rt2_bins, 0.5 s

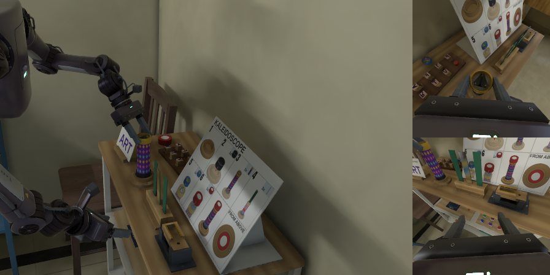R 350 -271 92, 65 50 -57, 60 -80 0, 76. L 464 96 169, 47 -45 -76, -69 -72 0, 52. Base. Camera 322 -1209 818, 24 87 -44, 97 -24 6

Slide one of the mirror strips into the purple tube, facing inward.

0 128 128 128 128 128 128 80 127 128 128 128 128 128 84 128 128 128
